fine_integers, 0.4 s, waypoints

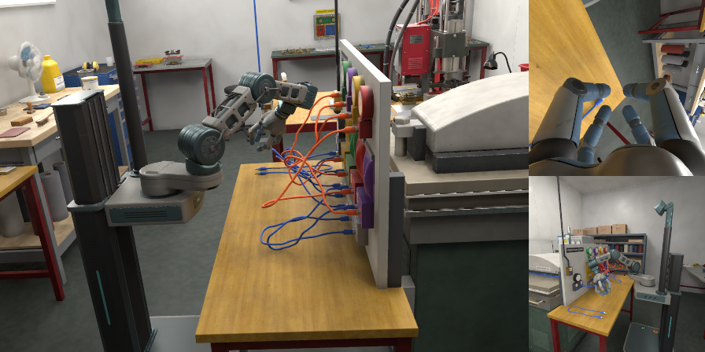R 357 369 953, -58 29 -76, -16 87 46, 34, tips 0 -26 157, 26 0 158, 0 26 157, -26 0 158. Base. Camera 522 -1462 1522, -8 93 -36, 100 6 -7
35720,36895,95332,3996,-24849,-5389,3367,0,-2634,15723,2630,0,15763,0,2633,15741,-2607,0,15756,0,0,0

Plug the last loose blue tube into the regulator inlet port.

35384,41664,86166,7346,-23415,-4326,3379,0,-2639,15721,2619,0,15767,0,2564,15746,-2642,0,15769,-21,0,-3
